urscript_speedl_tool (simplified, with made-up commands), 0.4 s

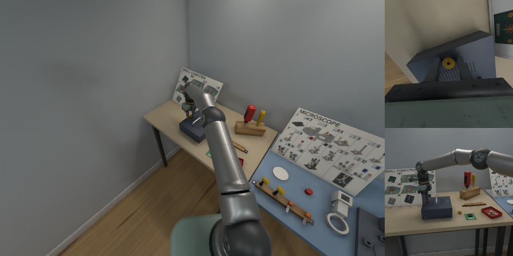R -13 650 749, 0 100 0, 85 0 53, 35. Head -5 46. Camera 740, 0 72 70, 100 0 0

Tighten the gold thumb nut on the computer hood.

speedl(in_tool([0.000, 0.000, -0.002, 0.00, 0.00, -2.22]), a=5)
rq_move(174)
set_head([0.00, 0.00])
